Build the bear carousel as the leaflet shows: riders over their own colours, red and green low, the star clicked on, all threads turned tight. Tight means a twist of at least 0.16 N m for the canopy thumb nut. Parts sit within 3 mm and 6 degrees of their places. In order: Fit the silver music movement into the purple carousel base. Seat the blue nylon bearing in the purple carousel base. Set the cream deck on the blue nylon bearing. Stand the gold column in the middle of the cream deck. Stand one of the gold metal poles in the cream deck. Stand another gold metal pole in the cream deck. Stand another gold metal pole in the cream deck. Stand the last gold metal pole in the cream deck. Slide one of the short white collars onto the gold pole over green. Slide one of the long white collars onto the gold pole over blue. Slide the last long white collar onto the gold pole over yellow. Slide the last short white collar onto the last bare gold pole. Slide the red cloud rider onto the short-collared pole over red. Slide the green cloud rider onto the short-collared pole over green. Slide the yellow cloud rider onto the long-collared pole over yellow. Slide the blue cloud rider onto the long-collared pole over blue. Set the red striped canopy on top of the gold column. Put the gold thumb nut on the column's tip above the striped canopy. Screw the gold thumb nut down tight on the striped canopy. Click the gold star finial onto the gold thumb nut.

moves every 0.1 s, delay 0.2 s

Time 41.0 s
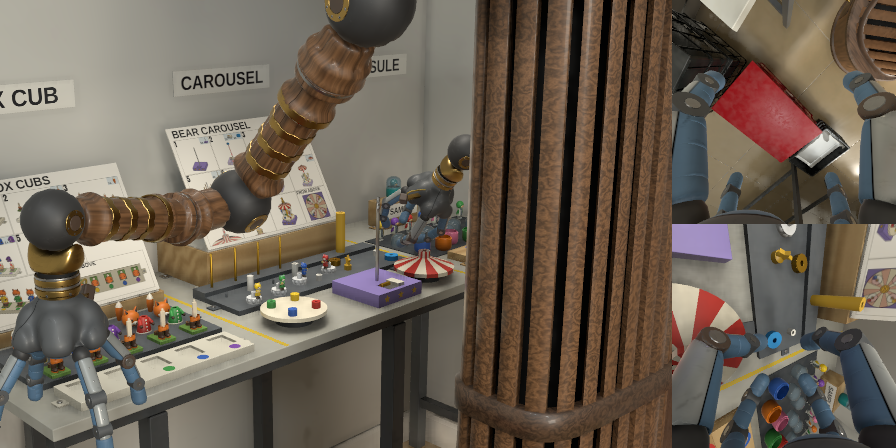C515 R541651801455577545512455588068t500456679i543500679m500544679r456500679e666559737 L408649544500600500575500566196t500610679i610500679m500390679r390500679e460593632

hold
hold
hold
hold
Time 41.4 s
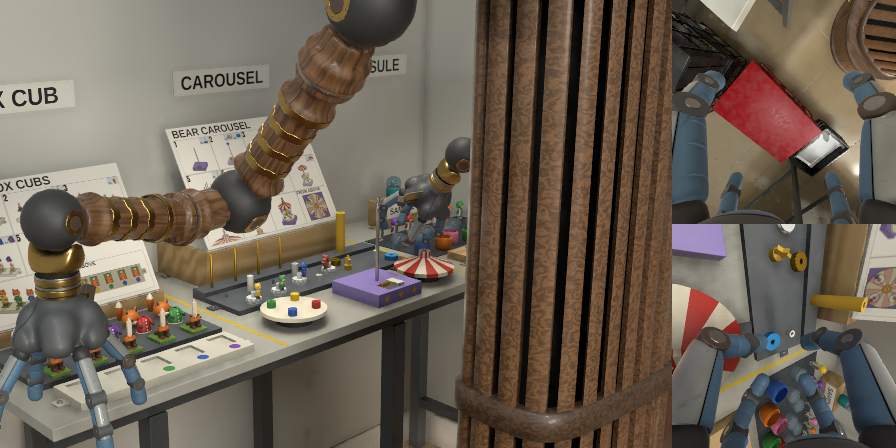C515 R540652802455576546512454588068t500456679i543500679m500544679r456500679e664561738 L408649544500600500575500566196t500610679i610500679m500390679r390500679e460593632

R499499498
hold
R499499499
hold
hold
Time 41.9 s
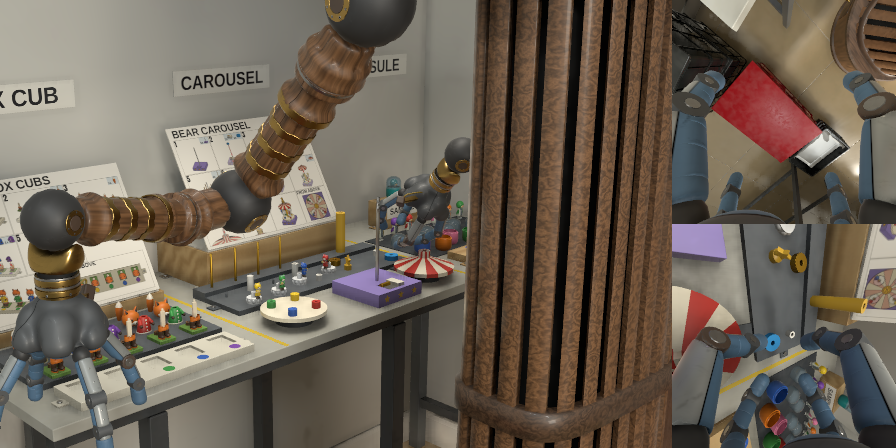C515 R540652802455576546512454588068t500456679i543500679m500544679r456500679e664561738 L408649544500600500575500566196t500610679i610500679m500390679r390500679e460593632

hold
R485509514
R473518527500499500500e463505521
R479520520e470505516
R493516507e486508503
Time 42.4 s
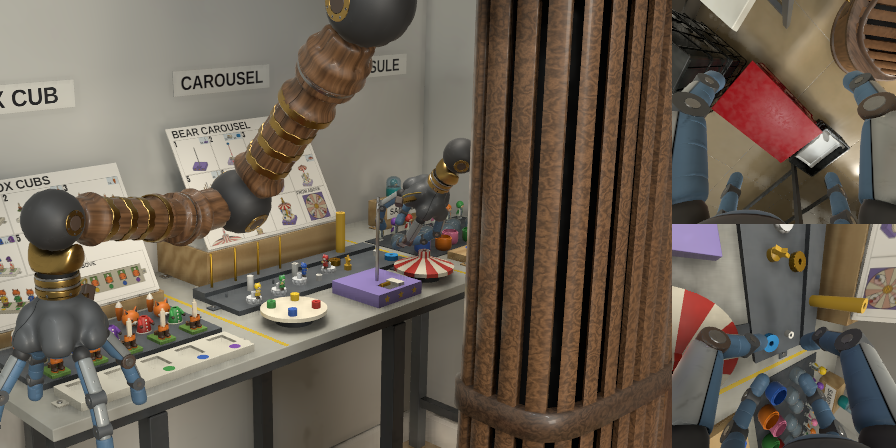C515 R537653805454576546512454588068t500456679i543500679m500544679r456500679e661562739 L408649544500600500575500566196t500610679i610500679m500390679r390500679e460593632

R501511499e495508497
R503506498t500502500i497500500m500497500r502500500e497505498
R502504498t500508500i492500500m500492500r508500500e497504500
R500503499t500511500i488500500m500488500r512500500
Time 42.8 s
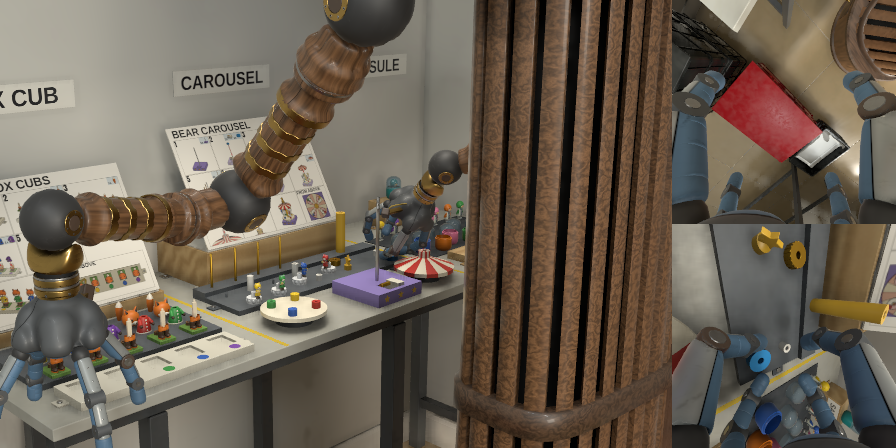C515 R531661810454577545511455588068t500456679i543500679m500544679r456500679e653565743 L407649544500600500575500566196t500610679i610500679m500390679r390500679e460592632

Rt500511500i488500500m500488500r512500500
Rt500511500i488500500m500488500r512500500
R500499499t500501499i498500498m500498498r503499498
Rt500502498i497500497m500497497r507497496
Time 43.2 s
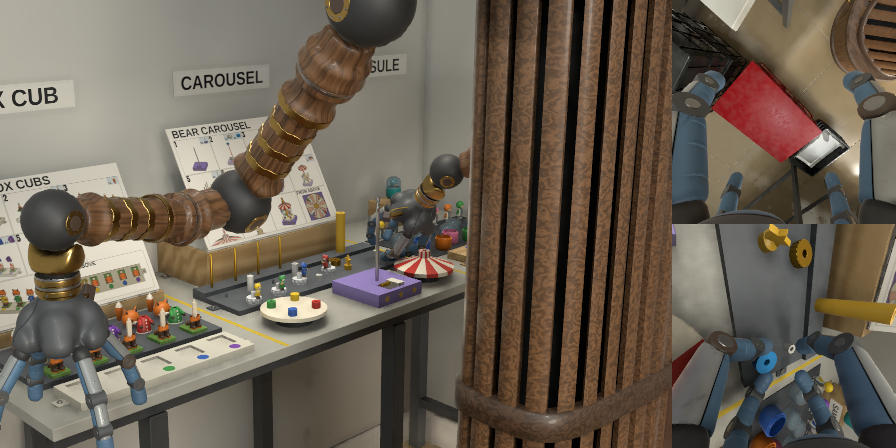C515 R532663810454577545511454588048t500466679i533500679m500534679r464501679e652566742 L408649544500600500575500566196t500610679i610500679m500390679r390500679e460593632

Rt500501497r506495495
Rt500508497i494500498m500494498r510496496
Rr508496498
hold
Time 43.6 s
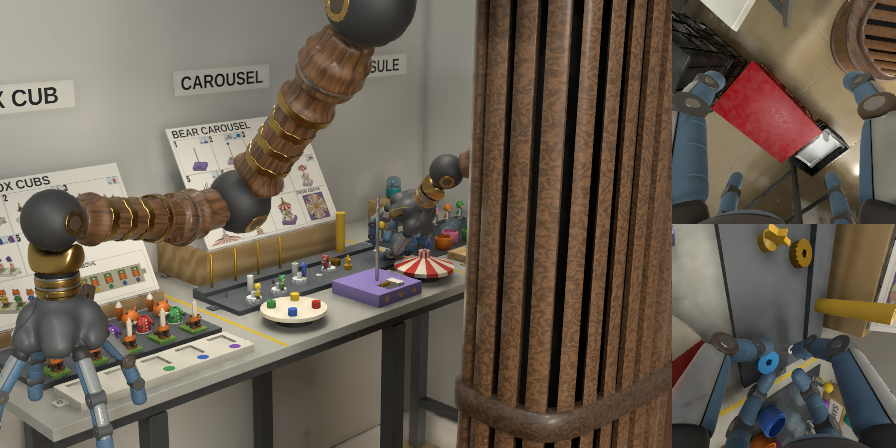C515 R532663810454577545511454588042t500466679i528500677m500528677r467502678e652566742 L408649544500600500575500566196t500610679i610500679m500390679r390500679e460593632

Rt500506498r508494498
hold
R500497499
R500487496
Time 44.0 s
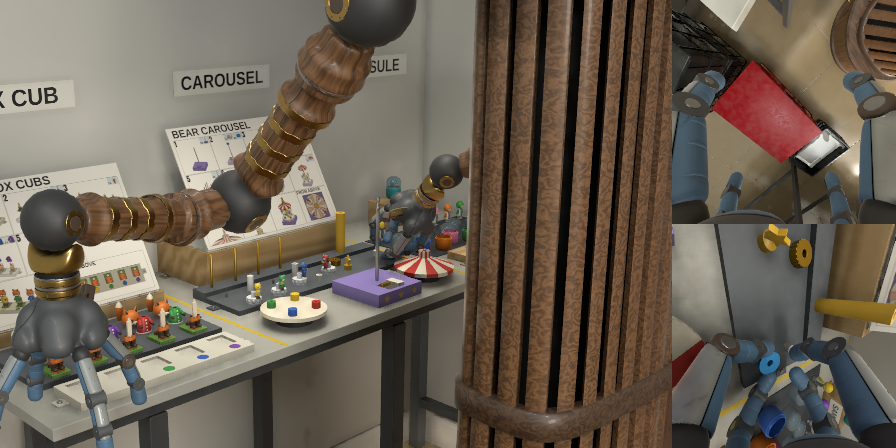C515 R532663810454577545511454588035t500469678i523500675m500523675r467504679e652566742 L408649544500600500575500566196t500610679i610500679m500390679r390500679e460593632

R499475492
R497466482r508493497e510487502
R495461472e511487501
R494458467e511490499
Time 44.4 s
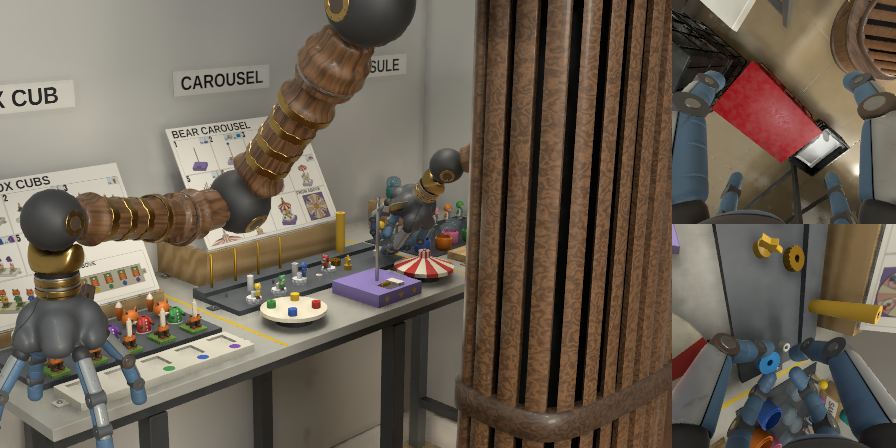C515 R532658809454576545511454588035t500468679i523500675m500523675r468503679e654564742 L408649544500600500575500566196t500610679i610500679m500390679r390500679e460593632

R493458464e509492499
R492459462e506493500
R492460462e504493502
R492460462e501494503
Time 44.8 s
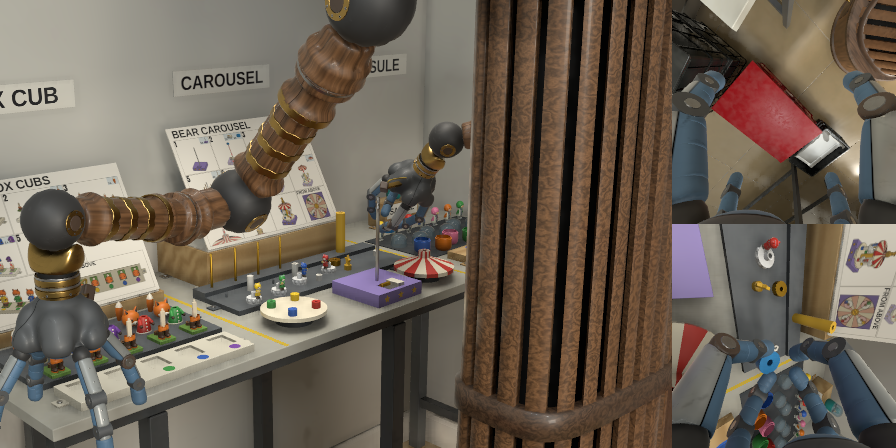C515 R529640795454576545511454588035t500468679i523500675m500523675r467503679e660559741 L408649544500600500575500566196t500610679i610500679m500390679r390500679e460592632

R492460461e499495504
R492461460e496496506
R492463459e493497508
R492464459e488498509
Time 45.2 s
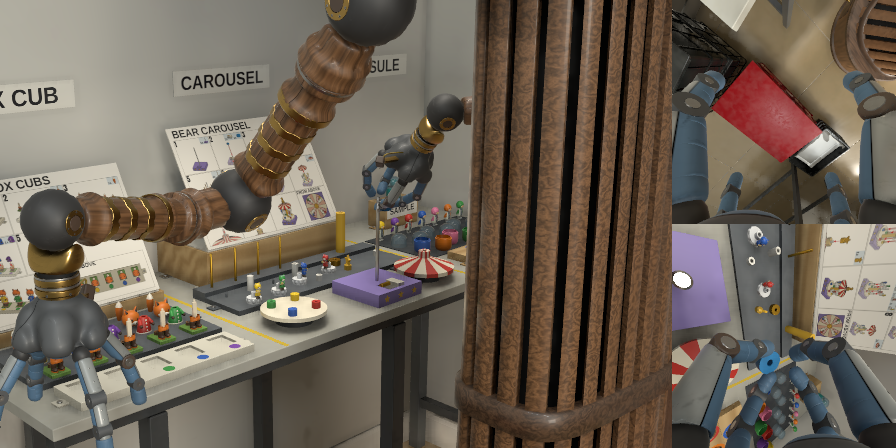C515 R526622778454576545511454588035t500468679i523500675m500523675r467503679e662557742 L408649544500600500575500566196t500610679i610500679m500390679r390500679e460592632

R492466459e484499511
R492473463e482502511
R493482469e482505509
R495495477e487508504
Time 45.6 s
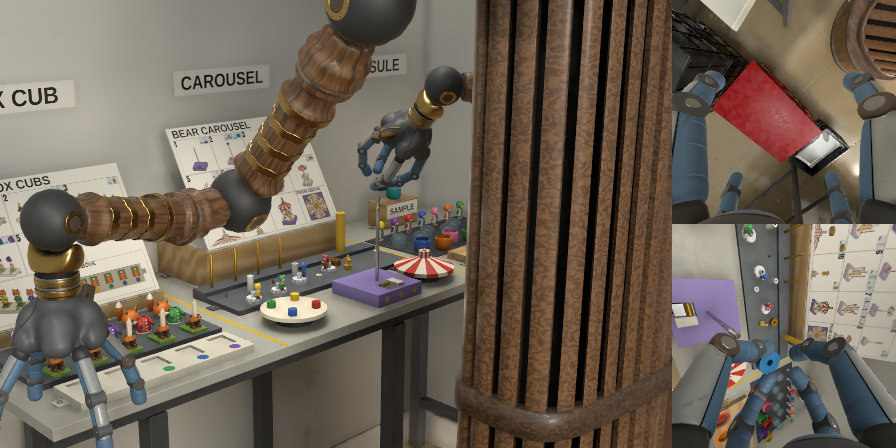C515 R523606761454576545511454588035t500468679i523500675m500523675r467503679e658556745 L408649544500600500575500566196t500610679i610500679m500390679r390500679e460592632

R498505485e492509500
R500506492e496505499
R500502497e498501501
hold
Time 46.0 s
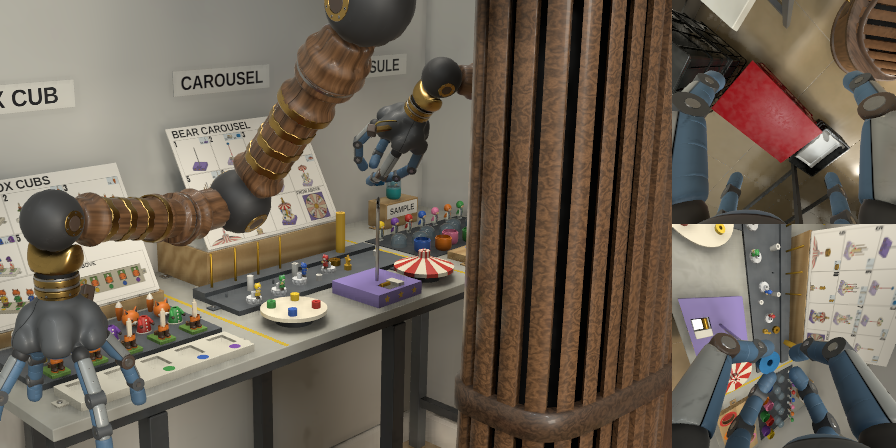C515 R521603751454576545511454588035t500468679i523500675m500523675r467503679e653559746 L408649544500600500575500566196t500610679i610500679m500390679r390500679e460592632

hold
R502506499497500499500
R503512499495500498500
R503512499497500498500
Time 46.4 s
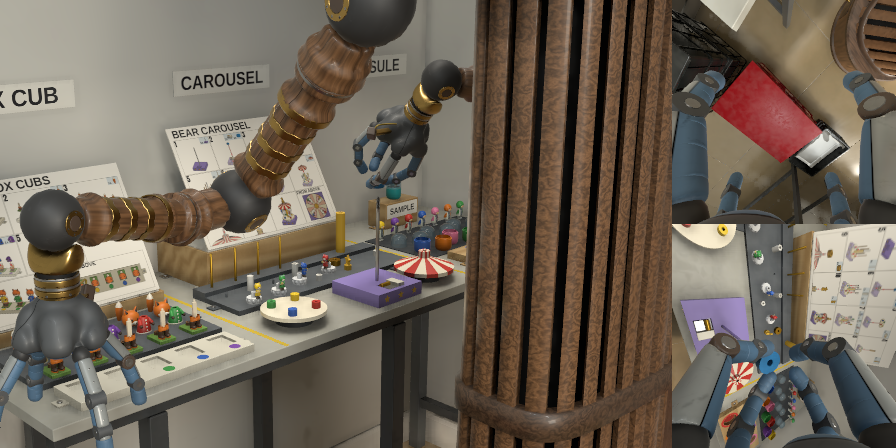C515 R520604750454576545511454588035t500468679i523500675m500523675r467503679e653559746 L408649544500600500575500566196t500610679i610500679m500390679r390500679e460592632

R501508499499500499500
R500506499
R501506499
R501506499
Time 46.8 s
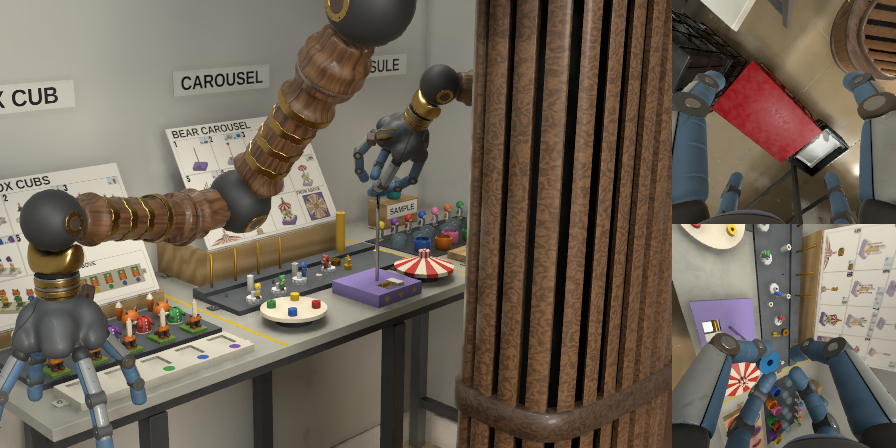C515 R521609750456580542510458590035t500468679i523500675m500523675r467503679e653560746 L408649544500600500575500566196t500610679i610500679m500390679r390500679e460592632

R501505499
hold
R501500499
hold
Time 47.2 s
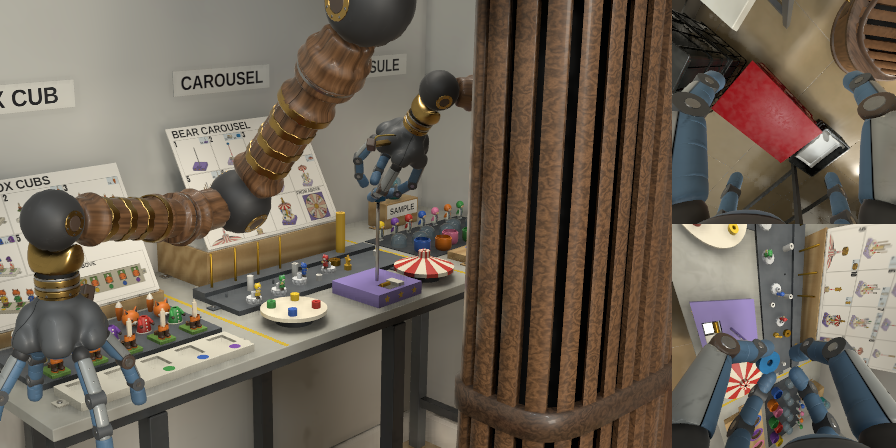C515 R521612750456580542510458590035t500468679i523500675m500523675r467503679e653561744 L408649544500600500575500566196t500610679i610500679m500390679r390500679e460592632

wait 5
R501508499499500500500e500500500
R501519500498500500500e502504497
R501531500e502511492
R501539499e502515488
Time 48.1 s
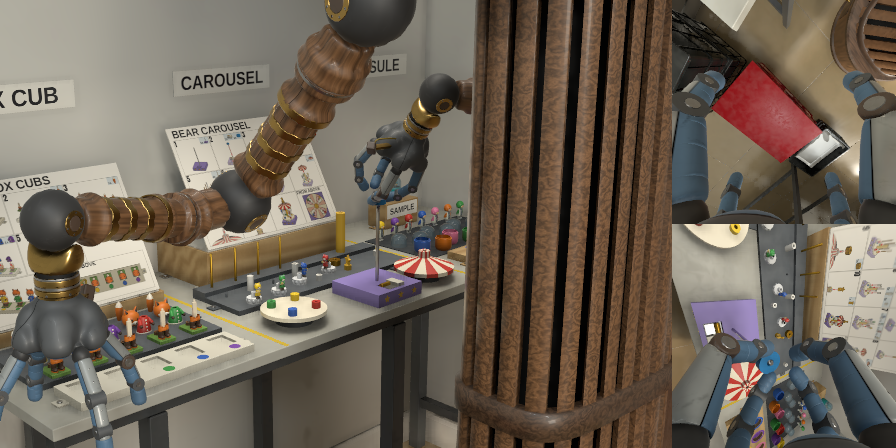C515 R521615750456580541510459591035t500468679i523500675m500523675r468503679e654562744 L408649544500600500575500566196t500610679i610500679m500390679r390500679e460592632

R501543499e501517487
R501544499e500517488
R501545499e499517488
R501544499e498516488
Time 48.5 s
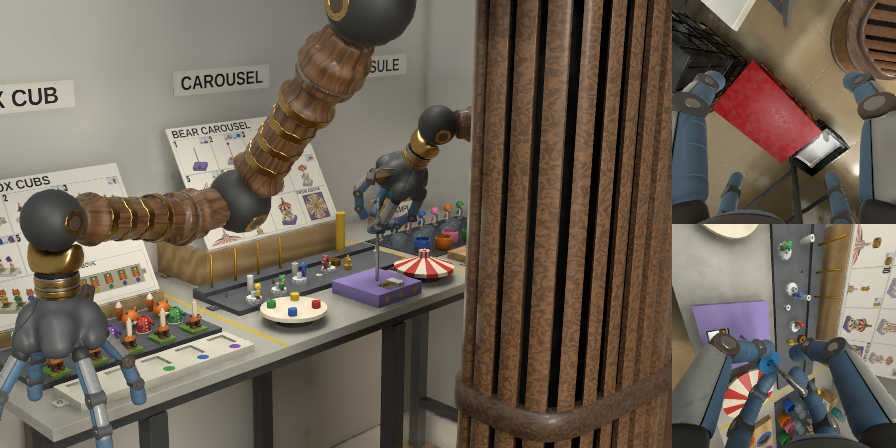C515 R521633750456580540510460591035t500468679i523500675m500523675r467503679e655567739 L408649544500600500575500566196t500610679i610500679m500390679r390500679e460592632

R501544498e497516489
R501541499e496515490
R501528499e497510493
R501512499t500505498r506496497e498504497
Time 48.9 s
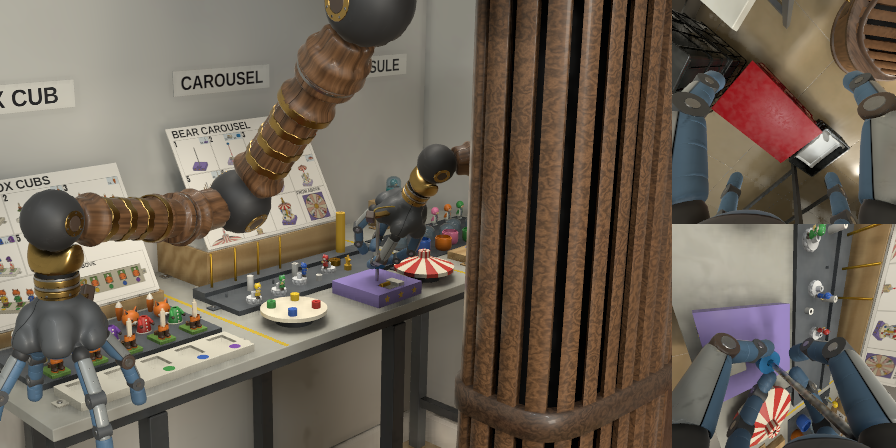C515 R521653750456580540510460591035t500468679i523500675m500523675r467503679e654575734 L408649544500600500575500566196t500610679i610500679m500390679r390500679e460592632

Rt500502499r502498499e499501500
Rt500499500i501500500m500501500r499500500
Rt500498500i502500500m500502500
Rt500498500i503500500m500503500r498499500
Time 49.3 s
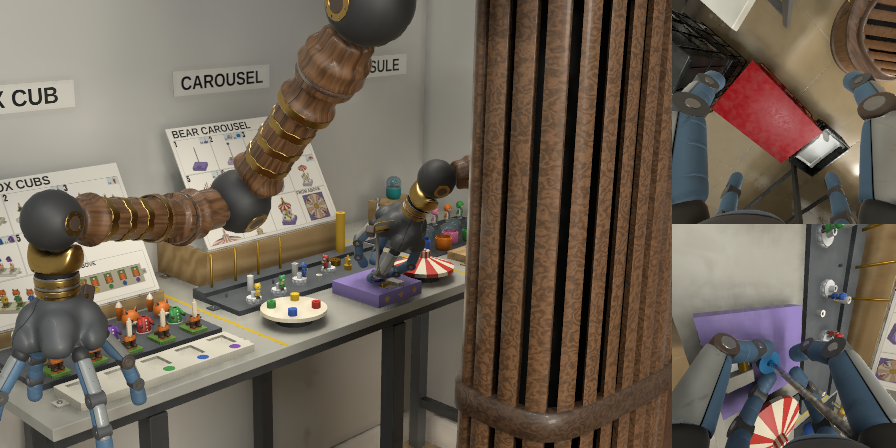C515 R521658750456580540510460591035t500468679i523500675m500523675r467504679e653578732 L408649544500600500575500566196t500610679i610500679m500390679r390500679e460592632

Rt500498500i503500500m500503500r497499500
Rt500494500i508500501m500508501r494499500
Ri511500502m500511502r495498500
Ri511500503m500511503
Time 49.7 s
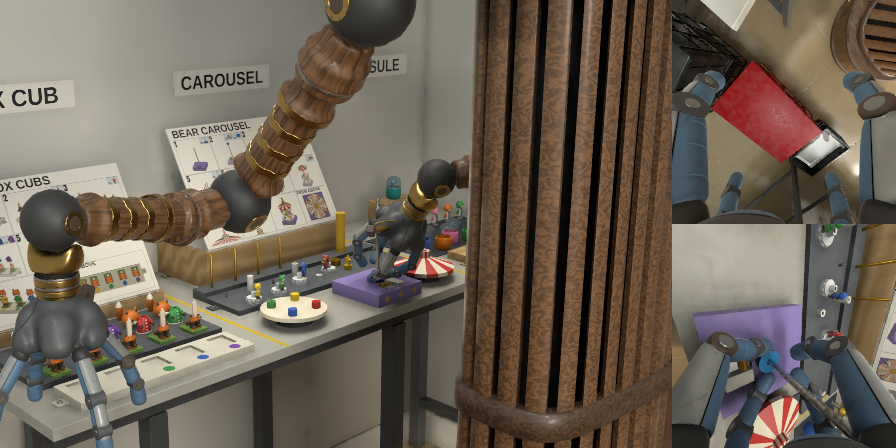C515 R521658750456580540510460591041t500465679i526500675m500526675r465503679e653578732 L408649544500600500575500566196t500610679i610500679m500390679r390500679e460592632

R501500499i508500502m500508502
Ri505500502m500505502r499498500
R501499499t500498501i503500501
R501498499
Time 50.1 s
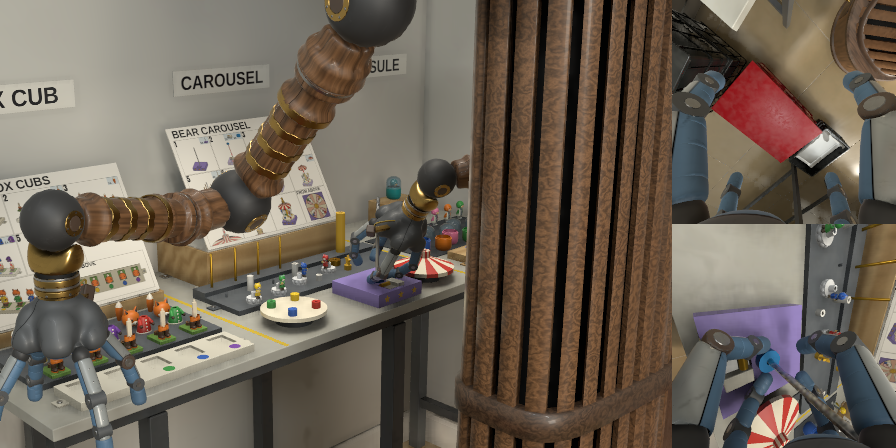C515 R521658750456580540510460591056t500462678i537500678m500537678r461502679e653578732 L408649544500600500575500566196t500610679i610500679m500390679r390500679e460592632

R500498499t500498500
Rt500498500i501500500
Rt500499500
Rt500501500
R502498499
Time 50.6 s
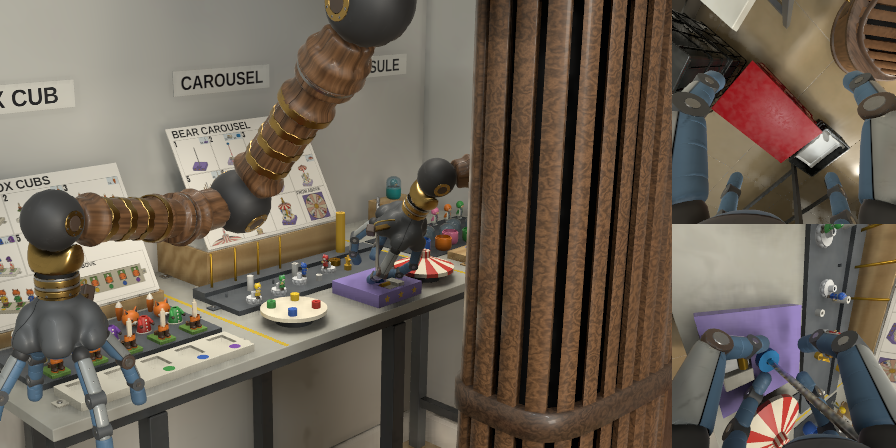C515 R521658750456580540510460591060t500459679i539500679m500539679r460500679e653578732 L408649544500600500575500566196t500610679i610500679m500390679r390500679e460592632

R506491494
R511484488t500497500i503500500m500504500r497500500
R517477483t500492500i509500500m500509500r492500500e515490498
R520473480t500486500i514500500m500514500r486500500e517486499
R517476476499496498500t500483500i517500500m500517500r483500500
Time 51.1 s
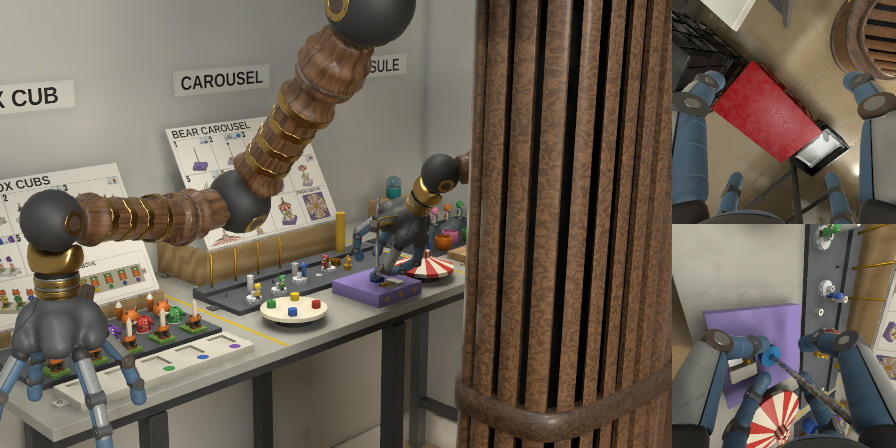C515 R524654747456580540510460591060t500460679i540500679m500540679r460500679e656576731 L408649544500600500575500566196t500610679i610500679m500390679r390500679e460592632

R512483473498490496500t500482500i518500500m500519500r481500500
R506489467497483493500t500482500i519500500m500519500r481500500
R500493462496476491500t500482500i519500500m500519500r481500500e482464538
R494496460496473489500t500482500i519500500m500519500r481500500e466464545
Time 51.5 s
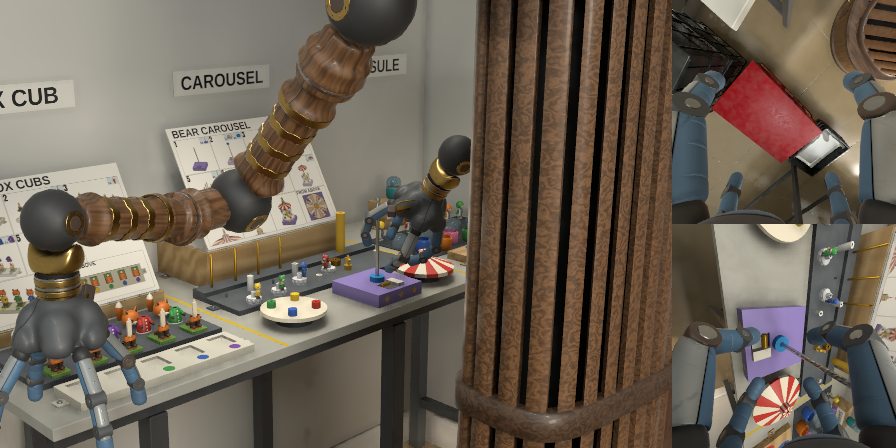C515 R531644737455582536503461592096t500441679i557500679m500557679r443500679e663569733 L408649544500600500575500566196t500610679i610500679m500390679r390500679e460592632

R488498460497473488500t500482500i519500500m500519500r481500500e452470545
R482500461498473488500t500482500i519500500m500519500r481500500e439474543
R478501463499473488500t500484500i519500500m500519500r481500500e431481536
R474502465500473488500t500485500i519500499m500519499r481500499e435501521
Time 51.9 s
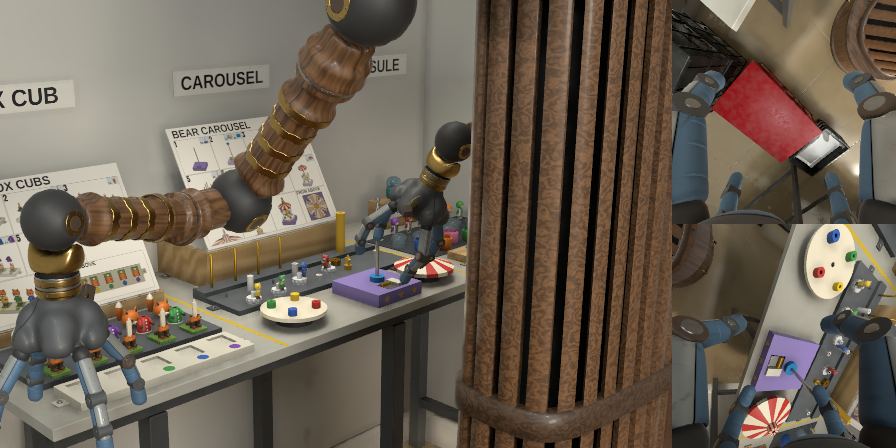C515 R530643722458589518468467589135t500422679i577500679m500577679r423500679e650555750 L408649544500600500575500566196t500610679i610500679m500390679r390500679e460592632

R470503468502473489500t500482499i519500499m500518499r482500499e442522505
R468505471503473490500t500483497i518500496m500518496r482500496e444533494
R466506474504473490500t500483494i518500493m500518493r483500493e444537487
R464508477506474490500t500488494r488500494e443539481
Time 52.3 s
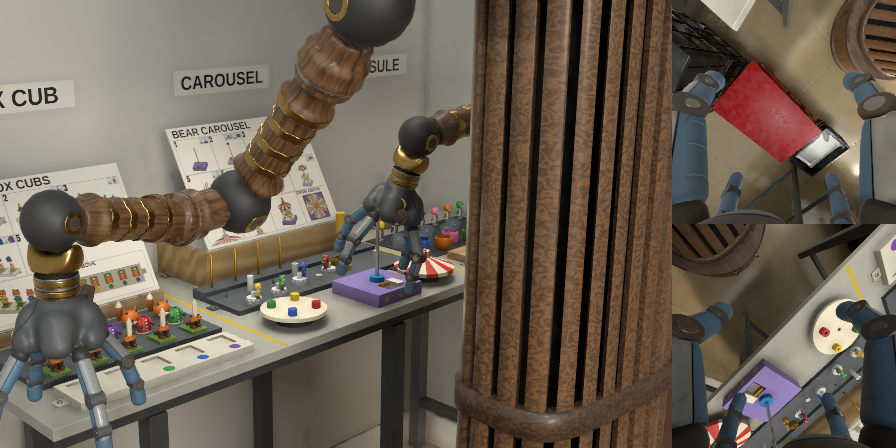C515 R518644704472596502426477563186t500398679i603500679m500603679r397500679e623556759 L407649544500600500575500566196t500610679i610500679m500390679r390500679e460593632

R464511481507474491500t500493496e443535478
R465515484508475492500t500496498e441517485
R468517488508477494500t500499500
R478518493506484497500
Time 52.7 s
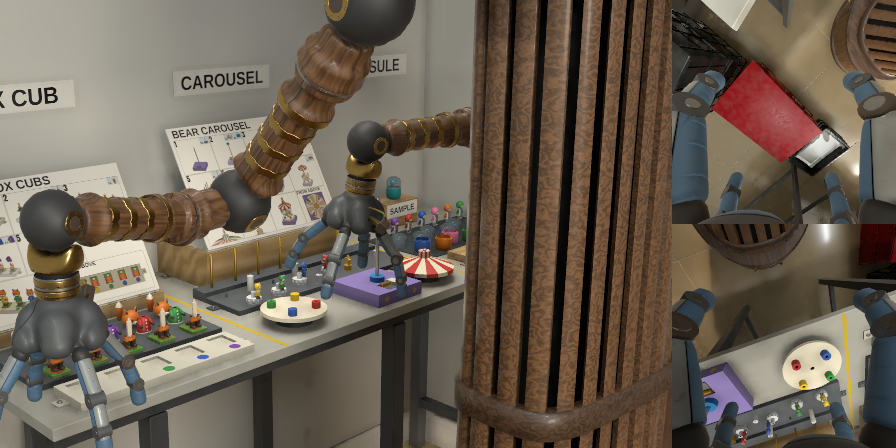C515 R503648694487599501404487526195t500380673i620500672m500620673r380500673e598571752 L407649544500600500575500566196t500610679i610500679m500390679r390500679e460592632

R488516497503493499500t500501500
R497509500501498500500
R501502500
hold
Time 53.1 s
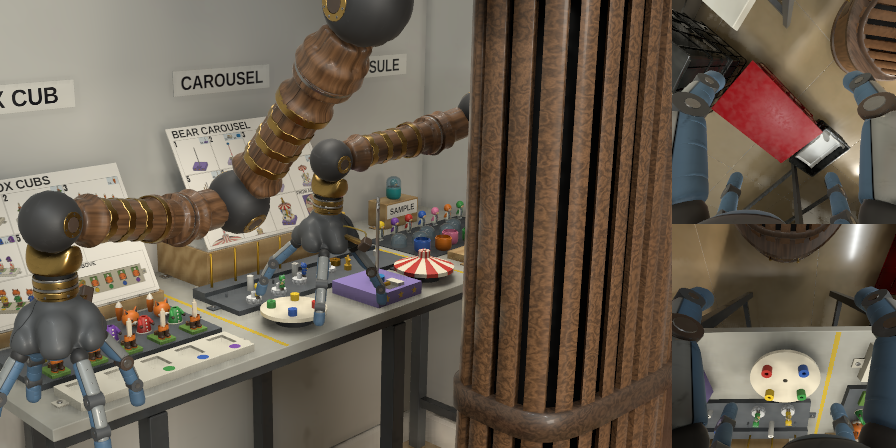C515 R492656691493600507400493500195t500379673i621500672m500621672r380500673e579571748 L407649544500600500575500566196t500610679i610500679m500390679r390500679e460592632

hold
hold
R500510500500500501500
R500520500
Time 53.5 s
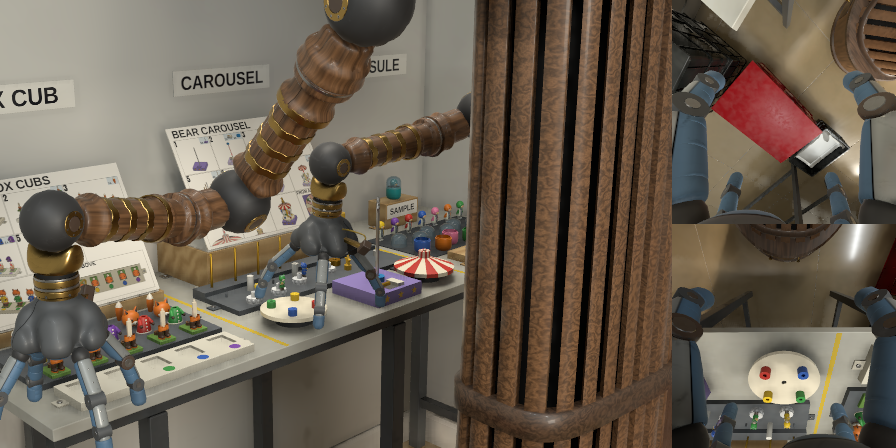C515 R492657691493599507400493500195t500380672i621500672m500621672r380500673e579572748 L408649544500600500575500566196t500610679i610500679m500390679r390500679e460592632

R501522500
R502519501e500505497
R502514500
R501508500
